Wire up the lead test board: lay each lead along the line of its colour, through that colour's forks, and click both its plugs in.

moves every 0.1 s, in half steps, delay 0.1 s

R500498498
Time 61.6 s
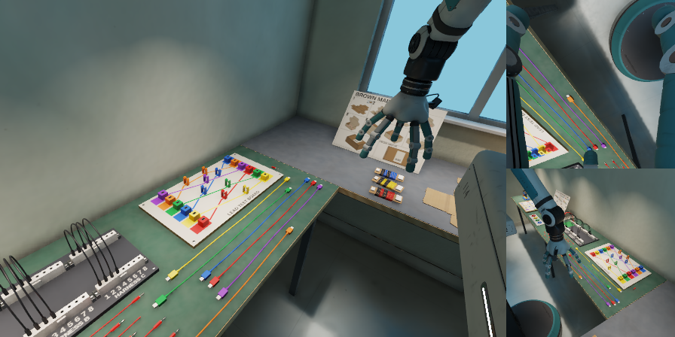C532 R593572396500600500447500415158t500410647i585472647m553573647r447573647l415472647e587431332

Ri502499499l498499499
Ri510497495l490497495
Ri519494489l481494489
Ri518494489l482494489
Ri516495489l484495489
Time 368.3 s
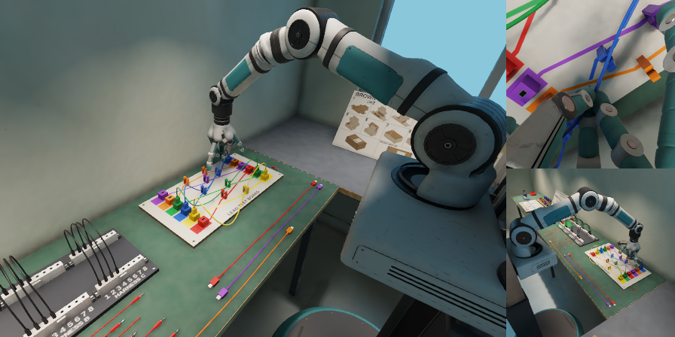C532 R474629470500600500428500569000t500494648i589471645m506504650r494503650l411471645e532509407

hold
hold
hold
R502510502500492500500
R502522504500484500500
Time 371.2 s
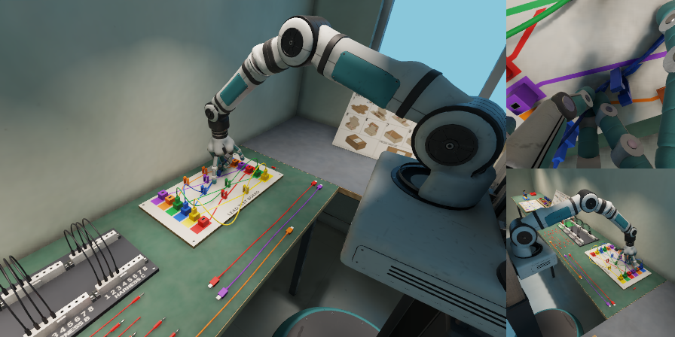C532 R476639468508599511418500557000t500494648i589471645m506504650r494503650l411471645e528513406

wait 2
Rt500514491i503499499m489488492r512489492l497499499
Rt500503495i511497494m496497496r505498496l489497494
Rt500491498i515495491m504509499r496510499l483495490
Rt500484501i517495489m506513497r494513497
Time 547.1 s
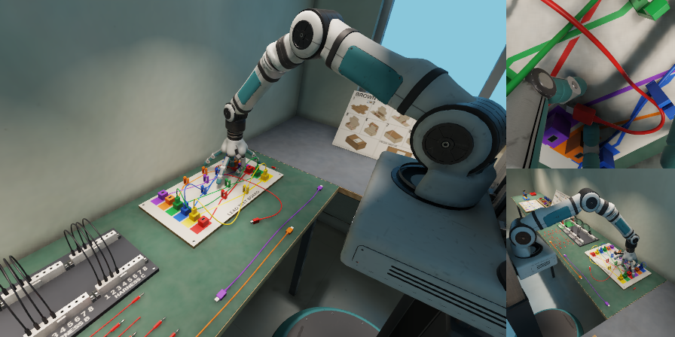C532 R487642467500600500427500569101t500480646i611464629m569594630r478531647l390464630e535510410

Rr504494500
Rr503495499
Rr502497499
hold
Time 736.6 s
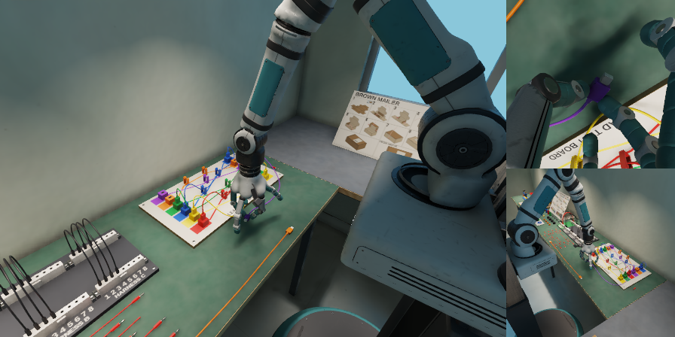C532 R503634395504600498425504566043t500484646i574476647m510511647r466546647l388464629e534476377

Rt500499501m495497500
R508484503498500502500t500498501m494498499
R515460508498500504500m493498499
R525434513495500506500m494496498
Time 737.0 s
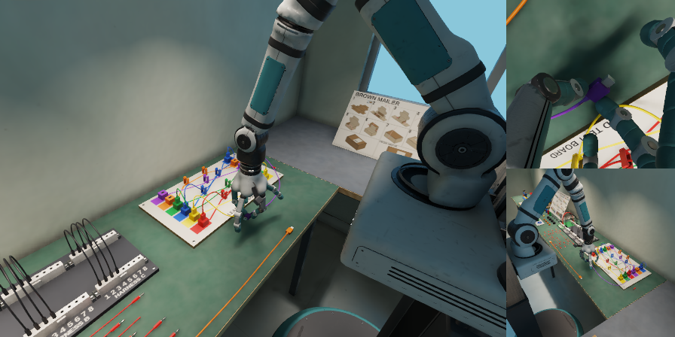C532 R504631395503600497425504566043t500482648i574476647m506511647r466546647l388464629e535475377

R533416515493500505500t500503499m497495498
R534408518493500505500t500505497m501494497
R534406520491500505500
R532404519491498505500
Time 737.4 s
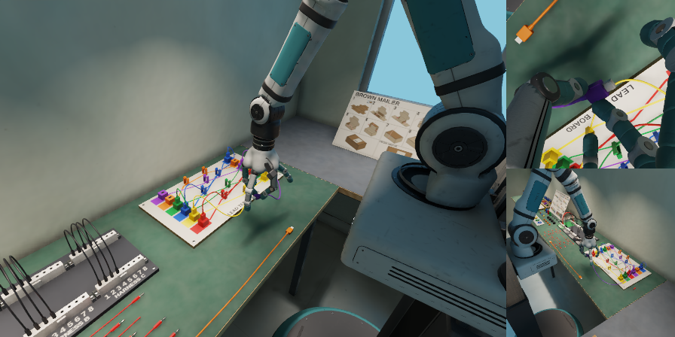C532 R510613399499600493425504566041t500482647i574476647m504510647r466546647l388464629e550464373

R530404523493498507500t500503499m505499500
R528406525493500507500t500503500m506499500
R525406529491500505500t500504499m506498499
R523404529491498505500t500504499m502497498
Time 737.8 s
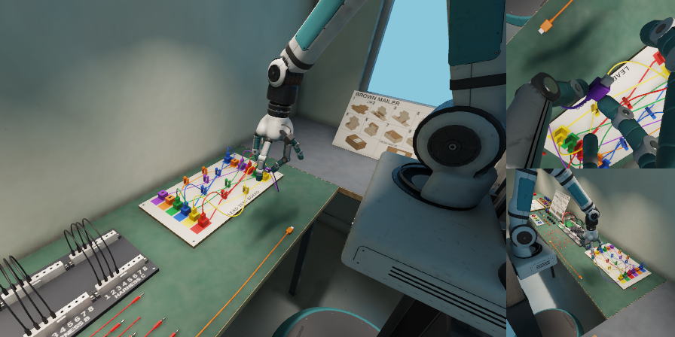C532 R516592403493599487424503565043t500484647i574476647m511511648r466546647l388464629e567455365

R521404528491498507500t500504499m497495498
R521406528491500505500t500503499m492496498
R517404528491500505500
R511402525493500505500
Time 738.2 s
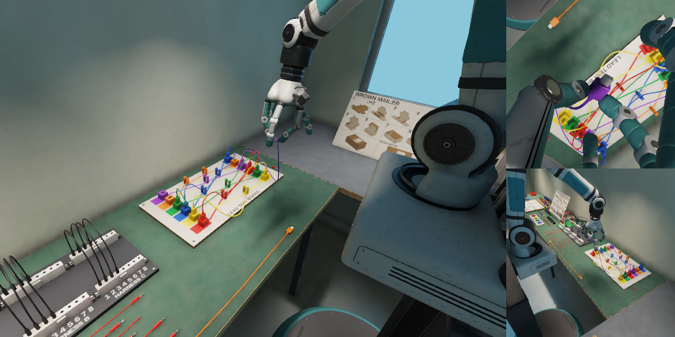C532 R520571410489598481424504565042t500485647i574476647m509512648r466546647l388464629e578451357

R510402523493500505500
R506404521494498503500
R502404520496498504500
R500416516496500504500
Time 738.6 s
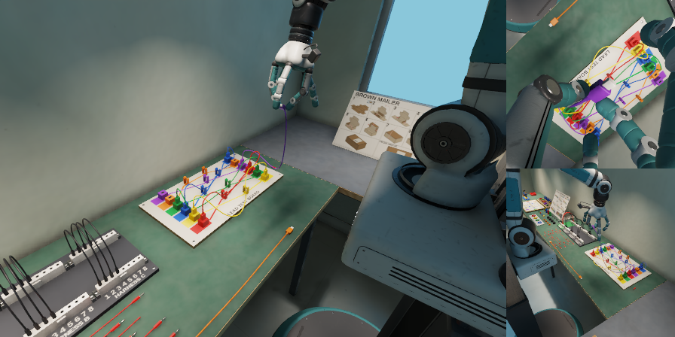C532 R521549414485596477423503564042t500485647i574476647m507512648r466546647l388464629e584450352

R501434512496500504500
R501458508
R500482504
hold
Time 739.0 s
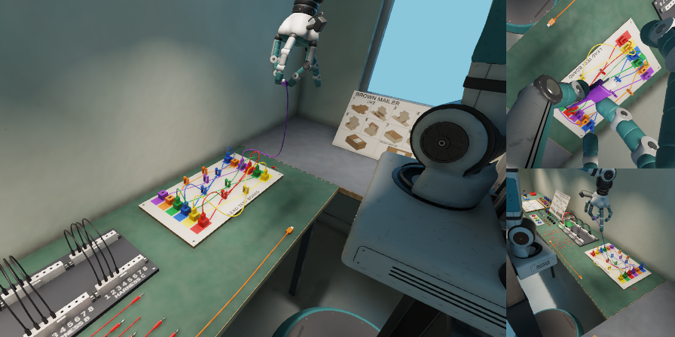C532 R521537417483595475423503564042t500485647i574476647m507512648r466546647l388464629e585450350

R502500500
hold
hold
hold
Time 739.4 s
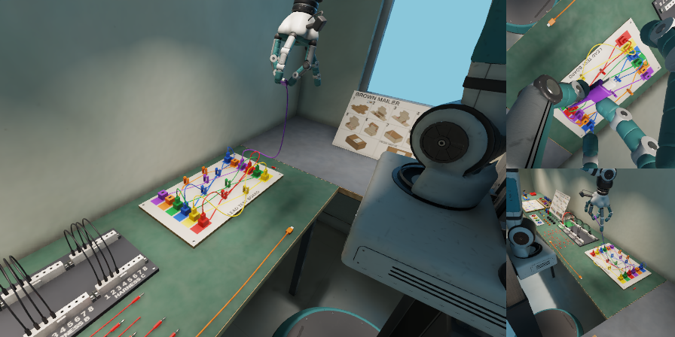C532 R521537417483595475423503564042t500485647i574476647m507512648r466546647l388464629e585450350

R473498491500502500500
R444496480500504500500
R422496474502504498500
R412496473502506498500
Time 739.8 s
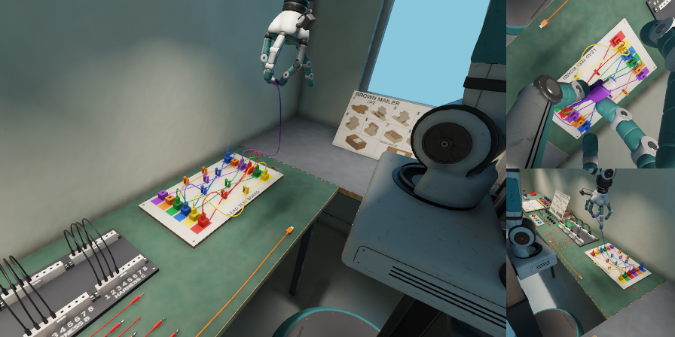C532 R513536414483595475424504565042t500485647i574476647m507512648r466546647l388464629e584450351

R406502472502508498500
R406508474502508498500
R408514476502508498500
R408518478504508498500
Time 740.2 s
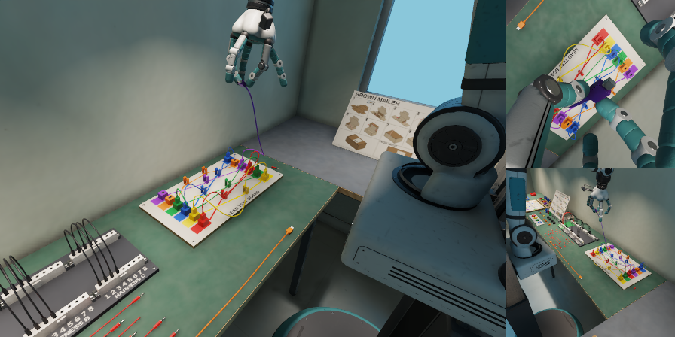C532 R492538408485596478428504569042t500485647i574476647m507512648r466546647l388464629e577451356

R407524482504510498500
R409528484502510498500
R411532487502510498500
R412536491504510498500
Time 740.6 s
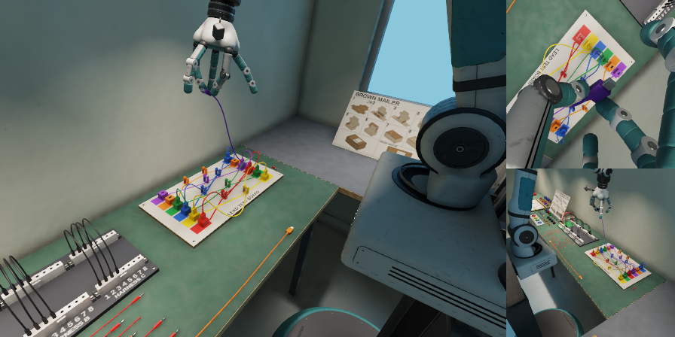C532 R471544404486597481433505574042t500485647i574476647m507512648r466546647l388464629e564455362

R414538495504510498500
R416542499502510498500
R417546503502510498500
R419550506504510498500
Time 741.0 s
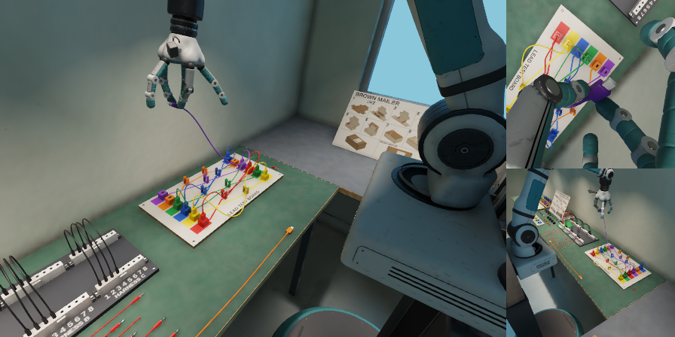C532 R451553404488598485439505579042t500485647i574476647m507512648r466546647l388464629e548462367

R421552508504508498500
R423552510502508498500
R422552512502508498500
R426550512502508498500
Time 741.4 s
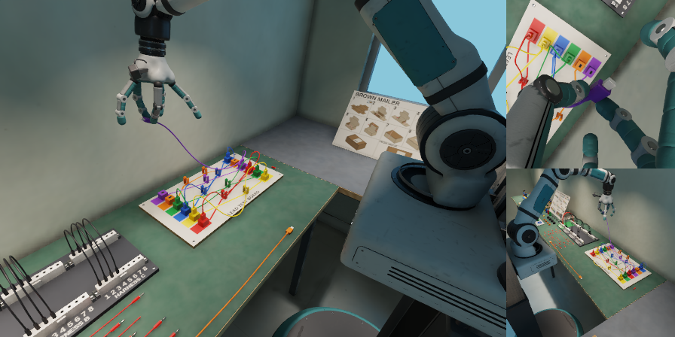C532 R433565405490599488445505583042t500485647i574476647m507512648r466546647l388464629e532475372

R439542510502508500500
R455532507502506500500
R479514504
hold
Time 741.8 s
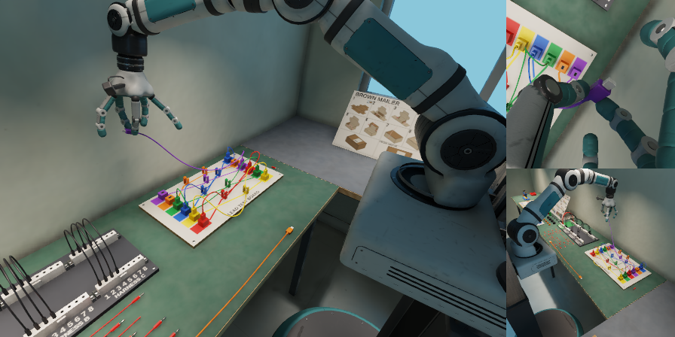C532 R421574407491599489449504586042t500485647i574476647m507512648r466546647l388464629e520490375

R504496500
hold
hold
hold
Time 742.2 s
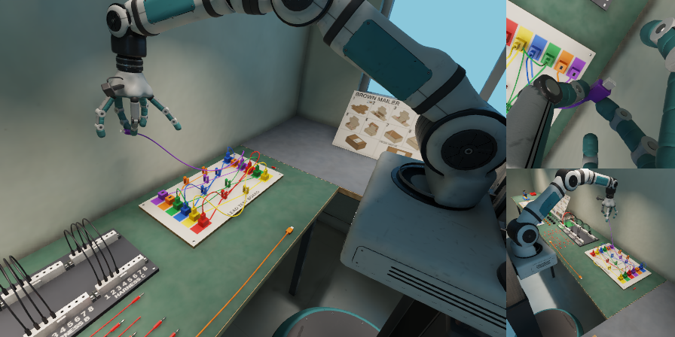C532 R420574407490599490449504586042t500485647i574476647m507512648r466546647l388464629e519491375

hold
hold
hold
hold
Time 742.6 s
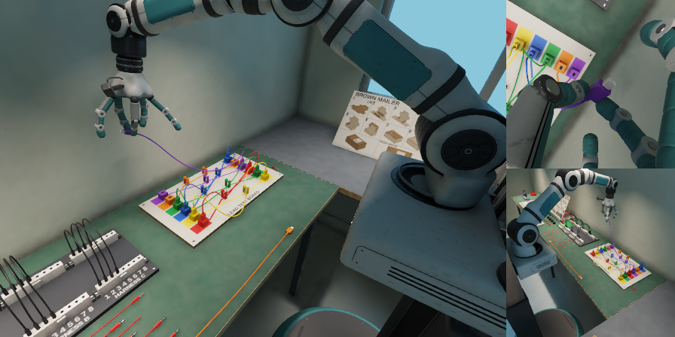C532 R420574407490599490449504586042t500485647i574476647m507512648r466546647l388464629e519491375

hold
hold
hold
hold
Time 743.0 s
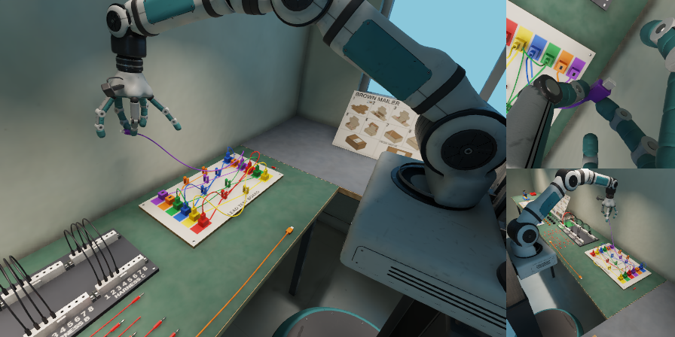C532 R420574407490599490449504586042t500485647i574476647m507512648r466546647l388464629e519491375

R488516497504502504500
R473534491505502509500
R465546488505502509500
R465544490505504511500
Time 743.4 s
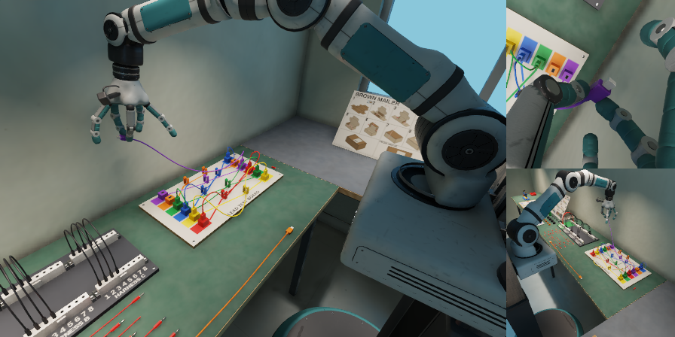C532 R416579406487599492450500586042t500485647i574476647m507512648r466546647l388464629e518493374

R467546491505504511500
R467546489505504511500
R465546488505504511500
R465544490505502511500
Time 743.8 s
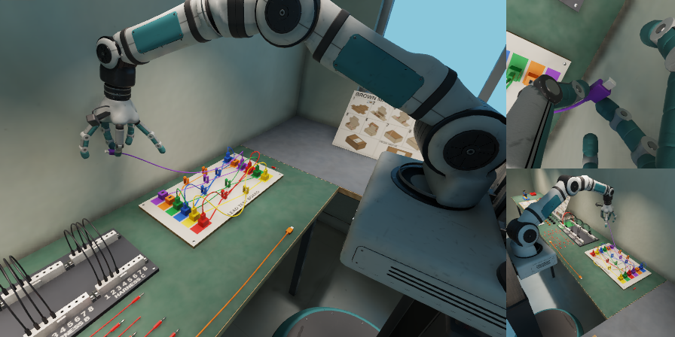C532 R408590404480598496453493588042t500485647i574476647m507512648r466546647l388464629e513499373

R469538491505502509500
R477530492505502509500
R488516495
hold
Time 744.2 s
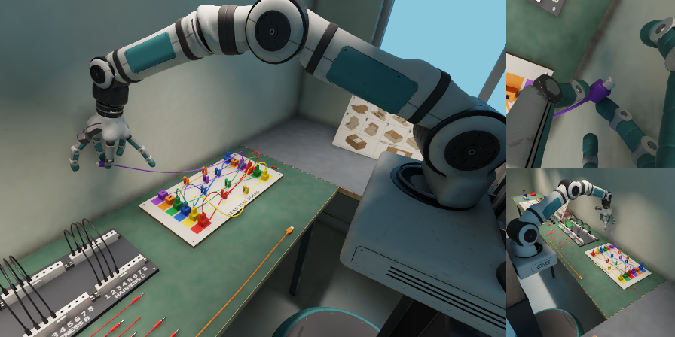C532 R401598402474597500454487588042t500485647i574476647m507512648r466546647l388464629e510506371

hold
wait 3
R504496502
hold
hold
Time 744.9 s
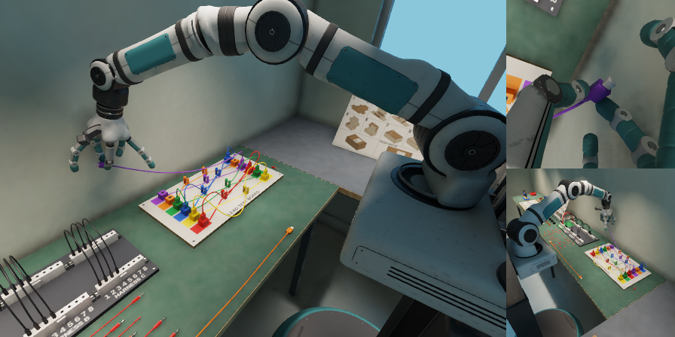C532 R401598402474596500454487588042t500485647i574476647m507512648r466546647l388464629e510506371

hold
R498516496513492495500
R495538491525482493500
R493550487529480491500
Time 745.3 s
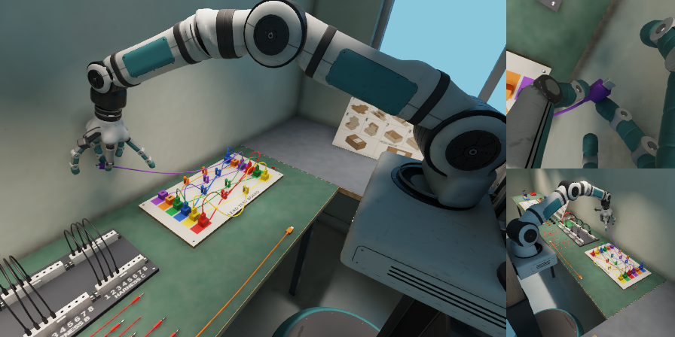C532 R400601402476597505450483585042t500485647i574476647m507512648r466546647l388464629e509507371

R495548489529480493500
R497542492527482495500
R499532494521486496500
R498516496512492497500
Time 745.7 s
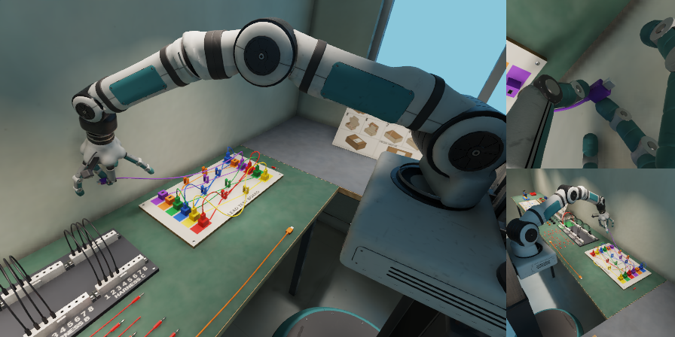C532 R399611400479595522437470572042t500485647i574476647m507512648r466546647l388464629e505514365

hold
hold
R504496500
R504500500
R502518498500498500500
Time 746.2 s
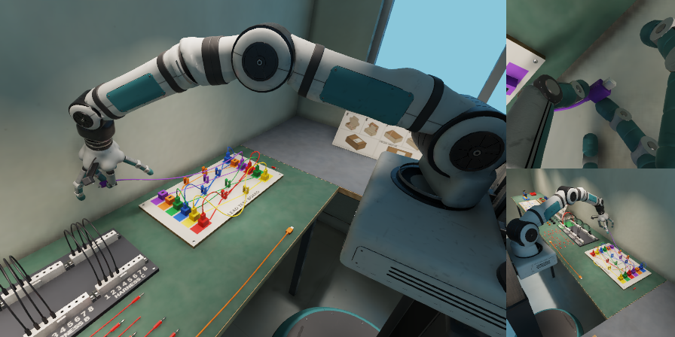C532 R398613400480595525436468570042t500485647i574476647m507512648r466546647l388464629e504516364

R502538498502494500500
R502548498502494500500
R502546496502494502500
R504542496502494502500
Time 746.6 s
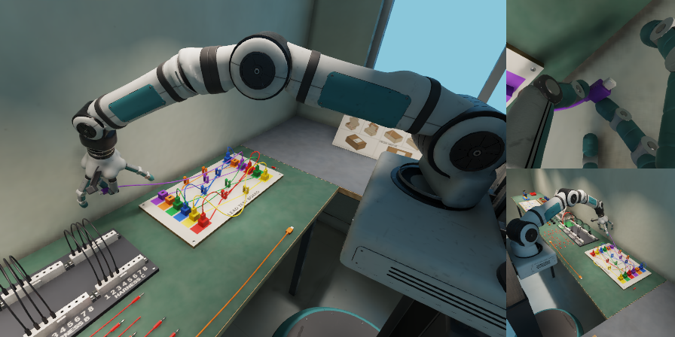C532 R398620399479595525433468567042t500485647i574476647m507512648r466546647l388464629e503520364

R504536498502494500500
R502522498
hold
hold
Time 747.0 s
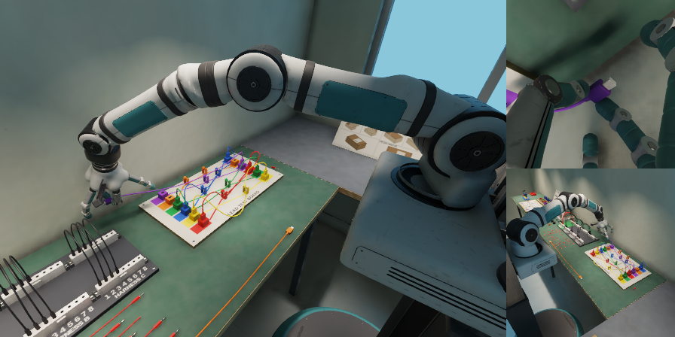C532 R398628399478594525431467564042t500485647i574476647m507512648r466546647l388464629e502525364

hold
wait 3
R506500503
R508502505502498500500
R508504505
